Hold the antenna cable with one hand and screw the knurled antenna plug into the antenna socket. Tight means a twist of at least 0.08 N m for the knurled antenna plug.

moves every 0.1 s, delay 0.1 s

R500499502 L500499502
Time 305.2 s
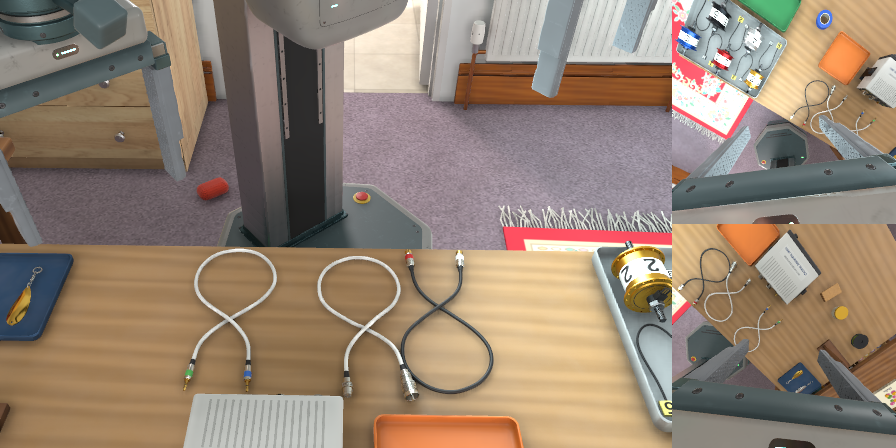C544 R445598357500600500423500436128e379537410 L562584394500600500423500436128e598531470

R500501502 L500501502
R500507502e501508498 L500507502e498510498
R500515501e501517498 L500516501e498519498
R500525501e501525498 L500526501e499527498
R500530501e500529498 L500530501e500530498
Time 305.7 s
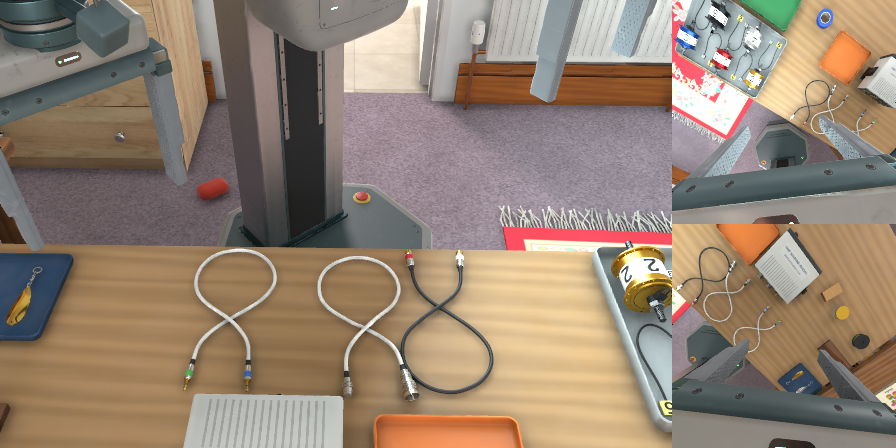C544 R445600357500600500423500436128e379540410 L562586395500600500423500436128e598533470

R500529501e500528498 L500529502e500529498
R500525502e501526499 L500525502e499527498
R500523502e501525499 L500524502e498526498
R500524502e501525499 L500524502e498527498
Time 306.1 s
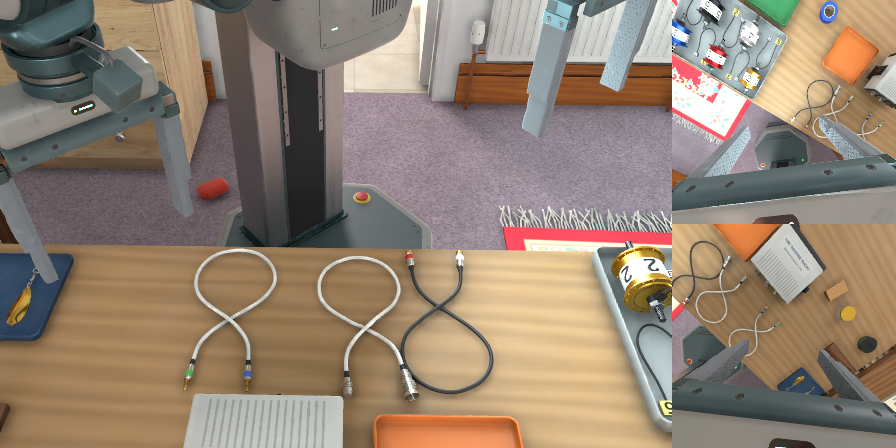C544 R445611357500600500423500436128e379549409 L562597394500600500423500436128e599542470

R500524502e501526498 L500525501e498527498
R500524501e501525499 L500524501e498527498
R500520501e502523499 L500520501e497525498
R500513501e503518500 L500513502e496520499
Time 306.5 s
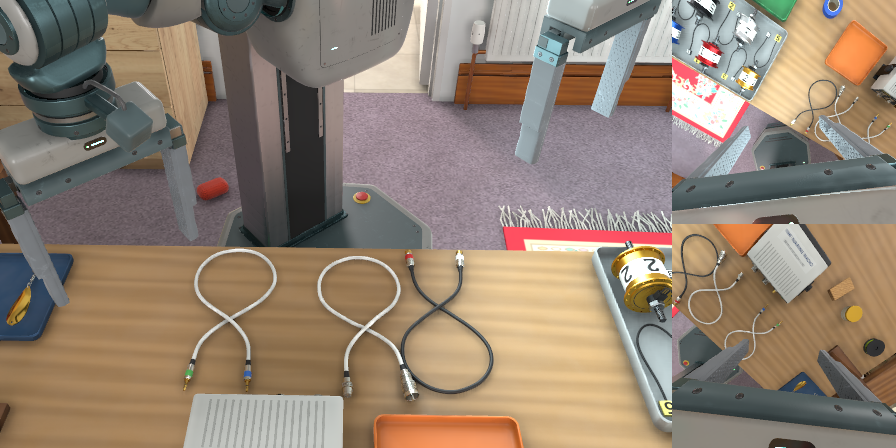C544 R445619357500600500423500436128e379558409 L562605394500600500423500436128e599551470

R500505502
hold
hold
hold
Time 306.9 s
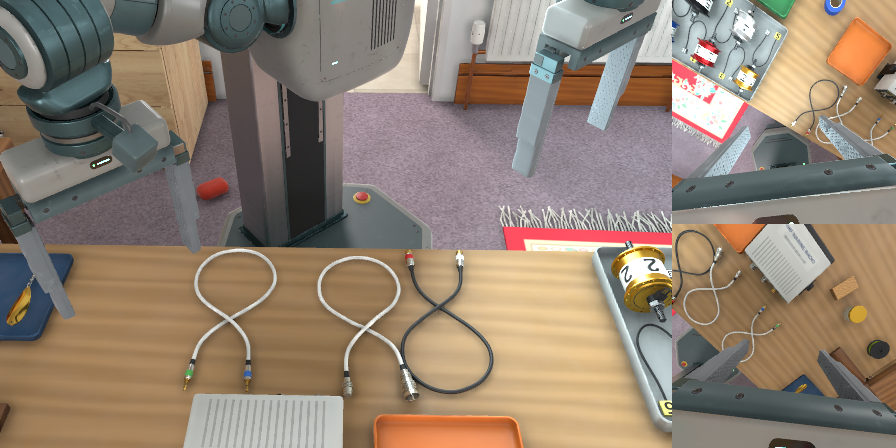C544 R445623357500600500423500436128e379563410 L562609394500600500423500436128e598556470

hold
hold
R508500501500502500460 L495503500497501500460
R518501500500504500460 L487507498494502500460
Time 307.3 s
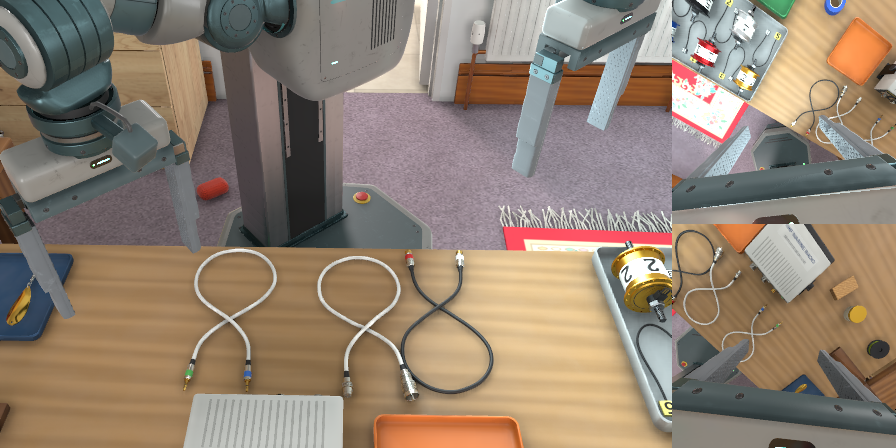C544 R445623357500600500423500436128e379563410 L562609394500600500423500436128e598556470

R537502499500508500460 L474514494488505500460
R554504497499511500460 L462520491484507500460
R565505497499514500460 L454524489480509499460
R570506497499515499482 L450524489479509499475e501503499
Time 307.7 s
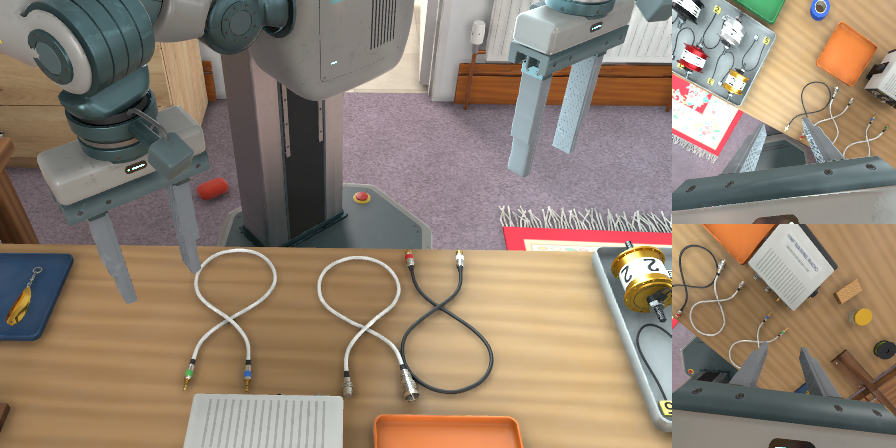C544 R455624356499600500418500443047e387555406 L554613392500599489420494440053e600556471

R571506497500515499500 L448524489478509500500e498502497
R570506496500515498500 L448523489478509500500
R571506496499515498500 L448524489478509500500
R571507496499515498500e564488480 L448524489479509500500
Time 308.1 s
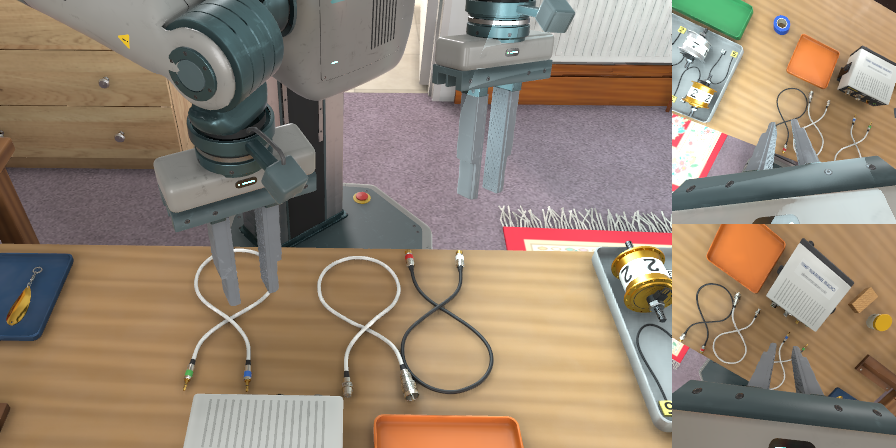C544 R479626355499600501409499458029e409542399 L537622388500594465414482452028e599557470

R570511497499515499500e559504474 L447523489479510500500
R567518497500514499500e551521468 L448523489478510500500
R560530497500512499500e546529467 L448523489478510500500
R552541497499509498500e541533469 L448523490478509500500
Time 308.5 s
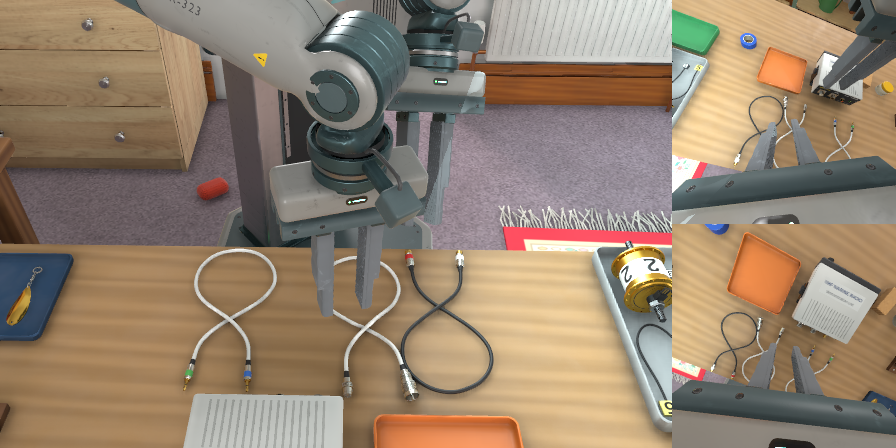C544 R503630353499600500403499474029e430541391 L520630383495582443410472467028e594559466

R541552498e534535472 L447522491478509500500
R531556499e529534476 L449521492479509500500
R520548500500501499500 L458516494483508500500
R513534500 L471510496488505500500
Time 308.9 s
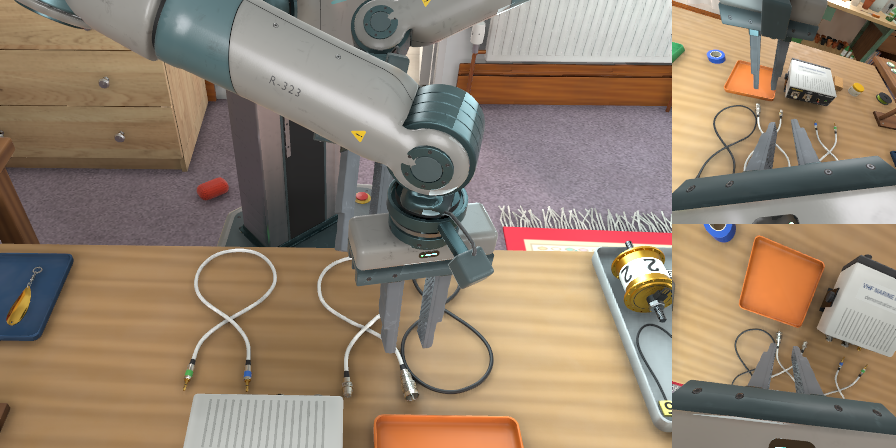C544 R518646352499600500402499482029e443552382 L502639379489565425407467485028e585568458

R507517500 L485504498493503500500
L494501500
R500501501
hold
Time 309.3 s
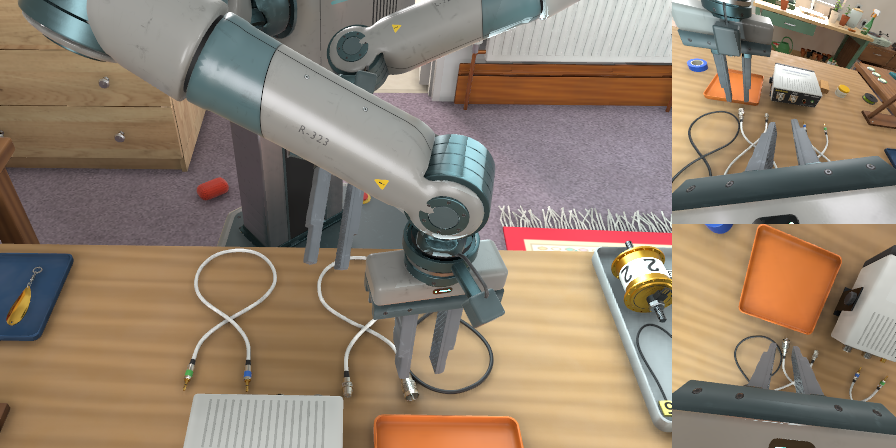C544 R522655352500600500402500483029e448556379 L495642378485557419406466493028e581574454

hold
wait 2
R500498502 L500498502
R500497502
L500498502
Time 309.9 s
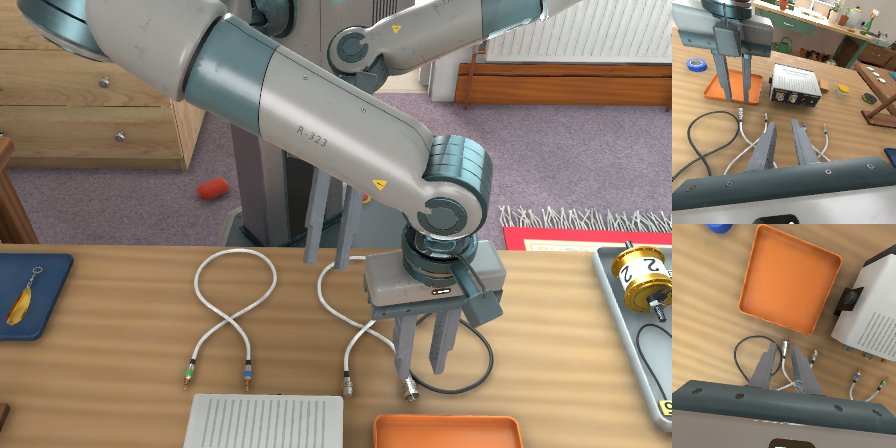C544 R521656352500600500402500483029e447556379 L494642378485557419406466493028e581574454

hold
hold
R499504502500499497496
R497510503501499494500
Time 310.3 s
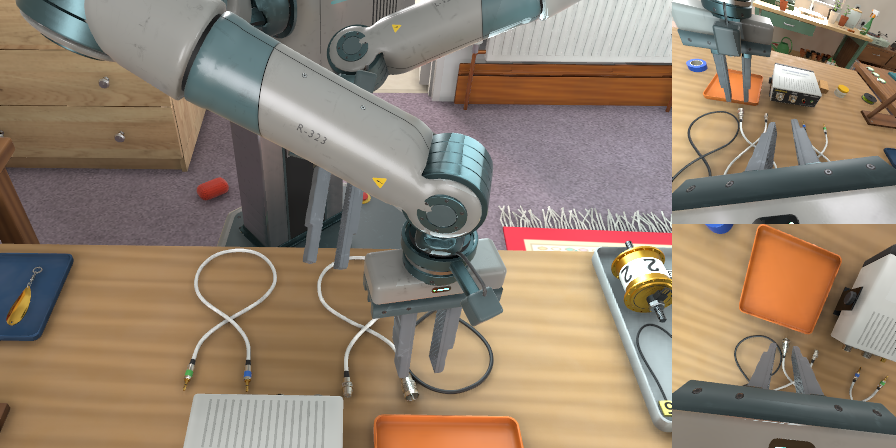C544 R521655352500600500402500483029e447556379 L494641378485557419406466493028e581574454

R495519504501498491500
R495525504502498490500
R498528503501498492500
R500526503501499495500
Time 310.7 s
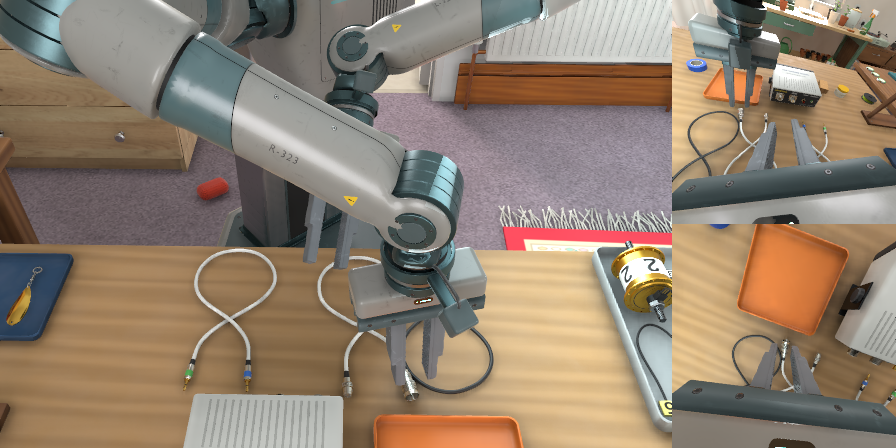C544 R520661352508600501402509481025e440560378 L494641378485557419406466493028e581574454

R501520502
R502512502
R501506501
hold
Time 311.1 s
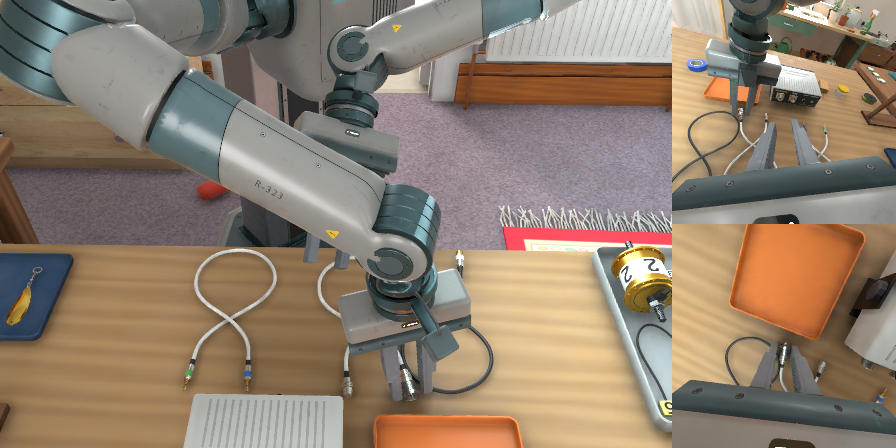C544 R520669353513599503403513480025e439565376 L495641378485557419406466493028e581574454

hold
hold
R500498501500500500475
hold
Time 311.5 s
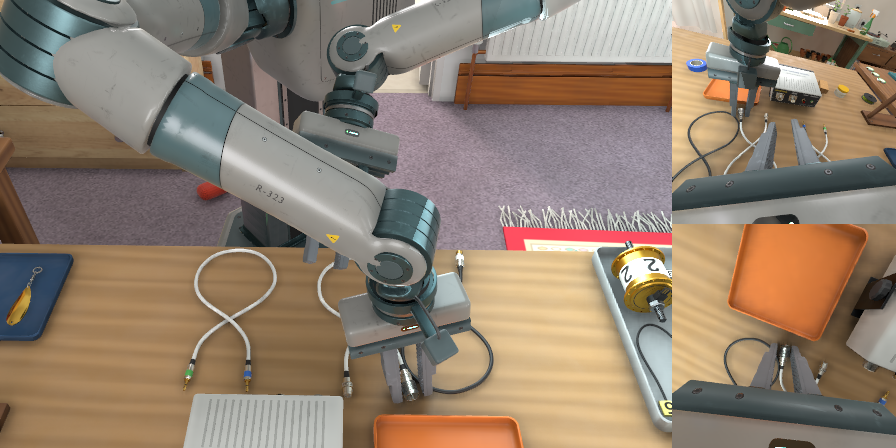C544 R520670353513599503403513480025e439565376 L494641378485557419406466493028e581574454

hold
R500499502
hold
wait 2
R500495501 L500499500
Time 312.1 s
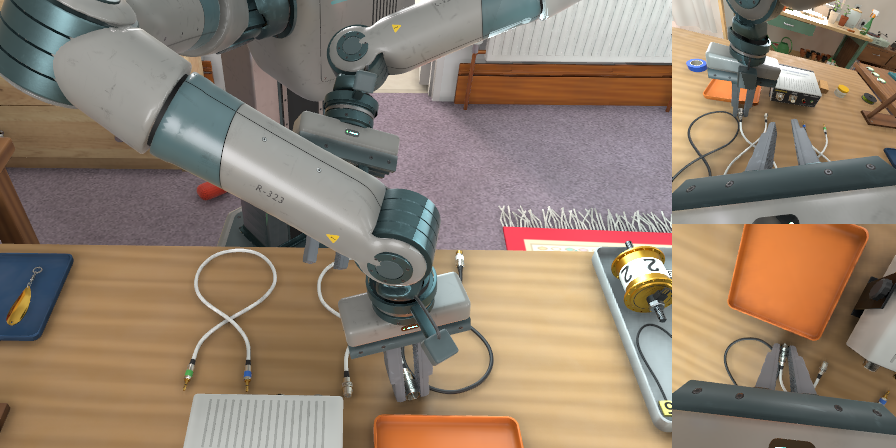C544 R520670353513599503403513480017e439565376 L494641378485557419406466493028e581574454

R500489501 L500499499
R500480501 L500499496
R498472501 L500498494
R489468502500503502500 L500498492
